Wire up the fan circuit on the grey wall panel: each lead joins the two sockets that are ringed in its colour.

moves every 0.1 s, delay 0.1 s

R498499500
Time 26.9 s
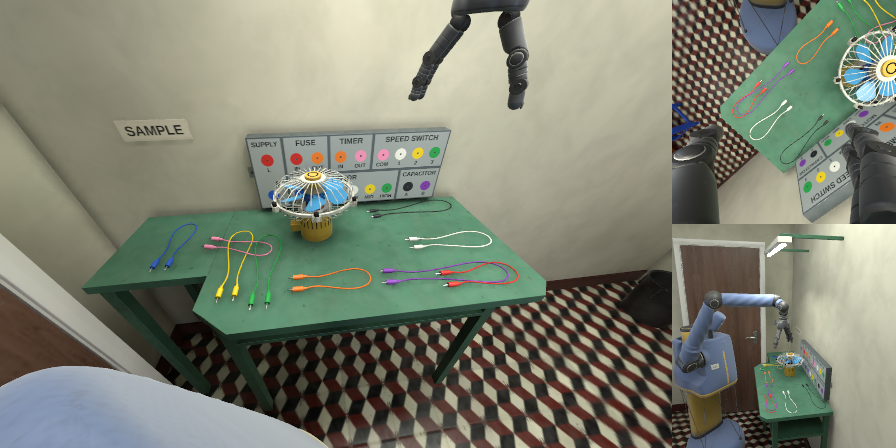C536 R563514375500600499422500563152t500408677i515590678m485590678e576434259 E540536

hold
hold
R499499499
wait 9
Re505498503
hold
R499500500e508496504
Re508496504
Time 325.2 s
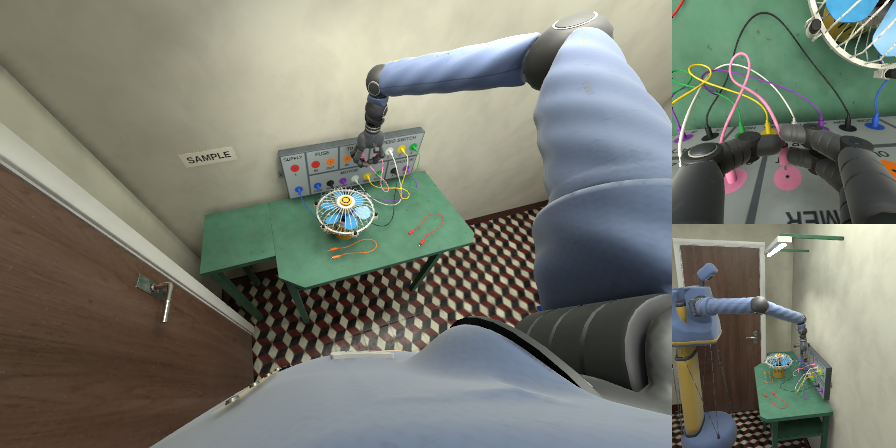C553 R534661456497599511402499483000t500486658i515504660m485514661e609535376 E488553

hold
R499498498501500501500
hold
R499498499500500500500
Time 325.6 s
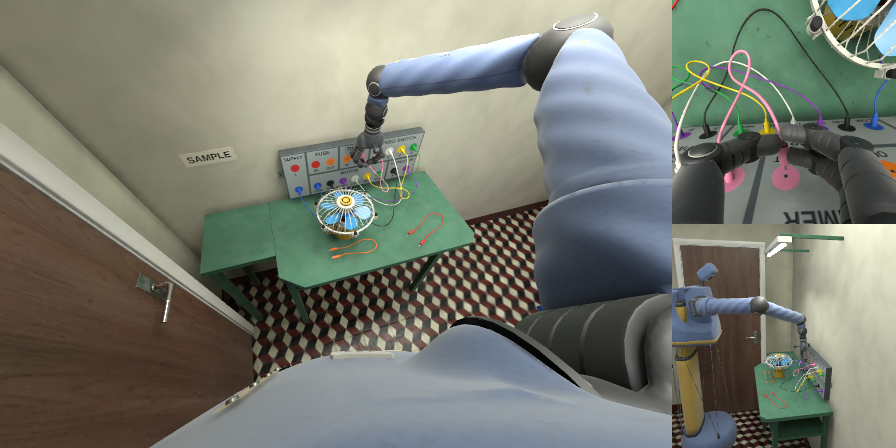C553 R534661456496599512402499482000t500486658i515504660m485514661e610535375 E488553

R499499499
hold
hold
hold
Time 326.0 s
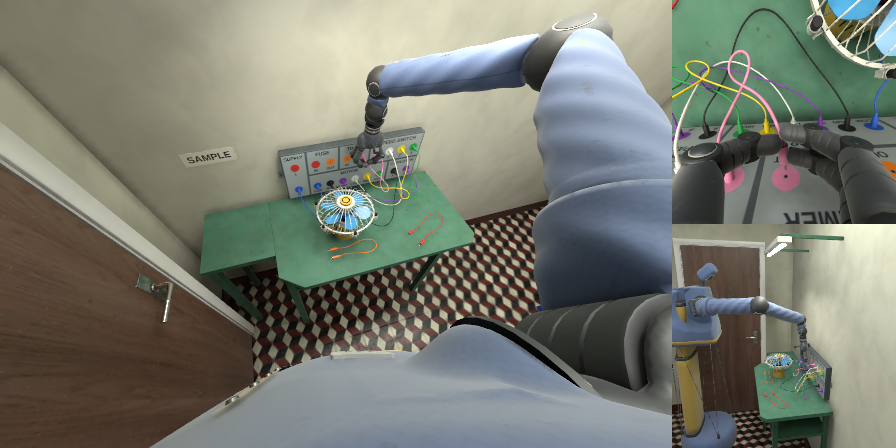C553 R534661456497599511402499482000t500486658i515504660m485514661e610535376 E488553

hold
R498498501501501500500
R497498503502502500500
R497499503502502500500
R498499503502502501500
R498499502502502501500
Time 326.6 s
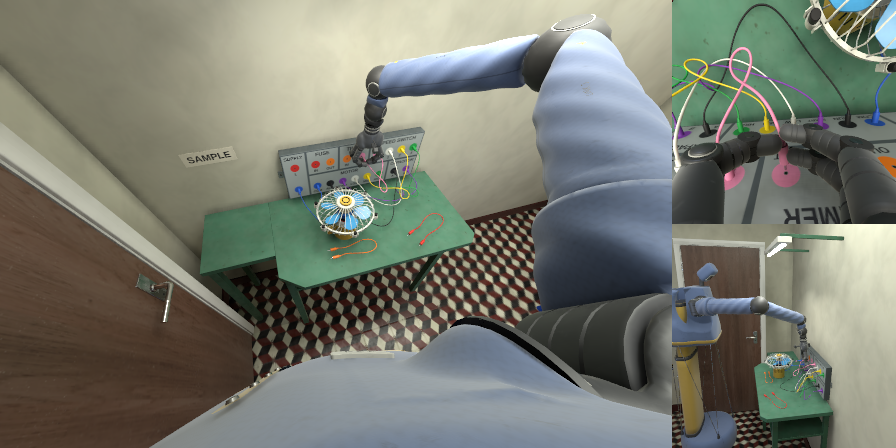C553 R533662458497599514401499485000t500486658i515504660m485514661e610536376 E488553

R498499501
R498500502
R499501503
R499502502
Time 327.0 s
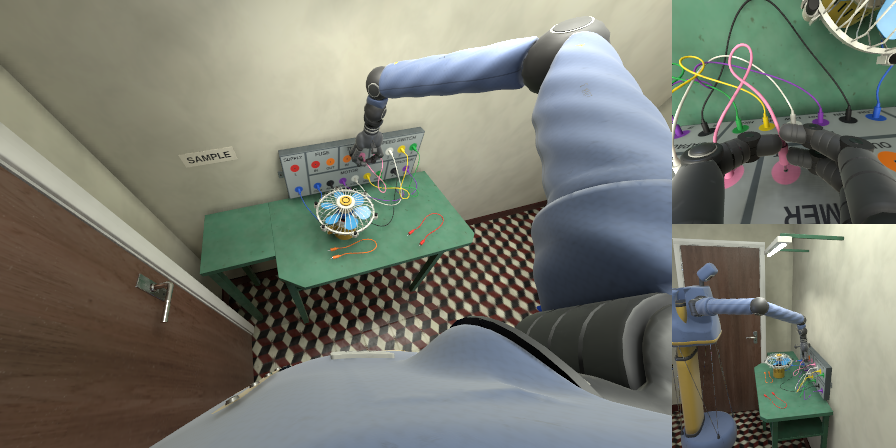C553 R532662459496599515401498486000t500486658i515504660m485514661e610537376 E488553

R498501502
R498499502
R498498503
R498497504
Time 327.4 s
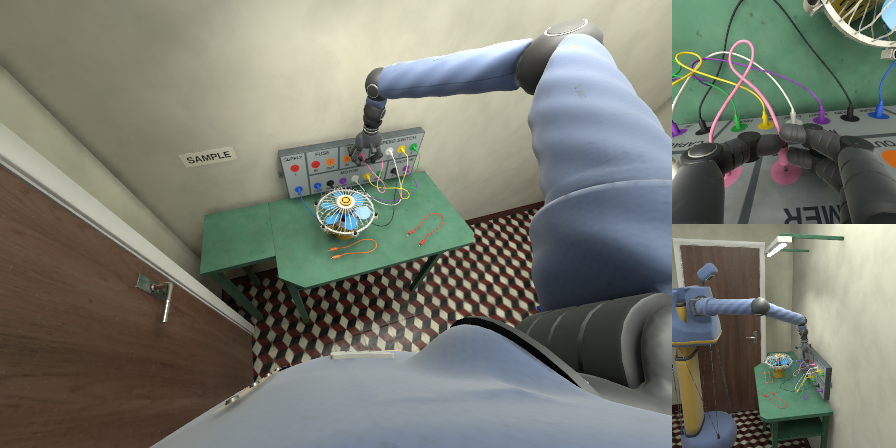C553 R532663461496599515401498486000t500486658i515504660m485514661e608537376 E488553

R498497506
R497497509t500510494i500492495m500489495
R496498510t500512494i500491495m500488494
R496497509t500513492i500490494m500487493
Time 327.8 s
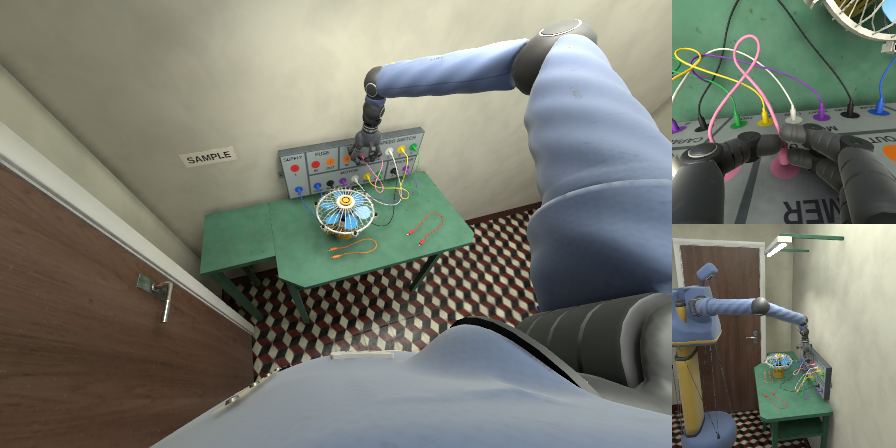C553 R531663464496599515401498486000t500486658i515504660m485514661e606538378 E488553

hold
R498498503501501500500
R500498499
hold
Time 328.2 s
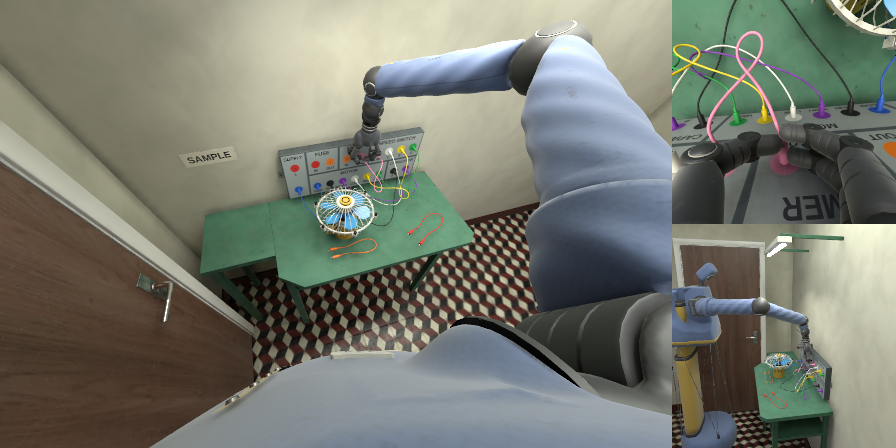C553 R531663465496599516401498486000t500486658i515503660m485514661e606538378 E488553

R499497499
R499497499
hold
R499498498500500500500
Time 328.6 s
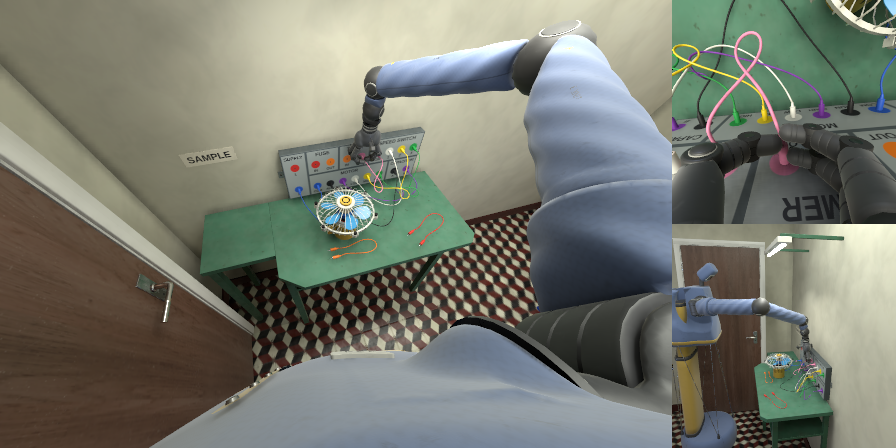C553 R531663464496599516401498486000t500486658i515503660m485514661e607538377 E488553

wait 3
Rm500487493
Rt500509494i500495496m500490494
Rt500500498i500506499m500499497
Rt500493500i500515500m500506499
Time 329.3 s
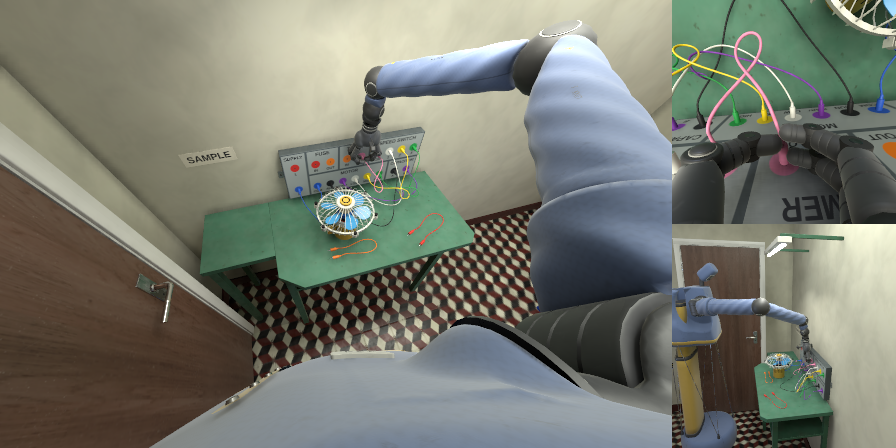C553 R531663464496599516401498486000t500486658i515504660m485514661e607538377 E488553

Rt500491501i500516501m500507500
Rt500491502i500513501m500507500
Rt500496500i500506500m500505500
Rt500499500m500504500
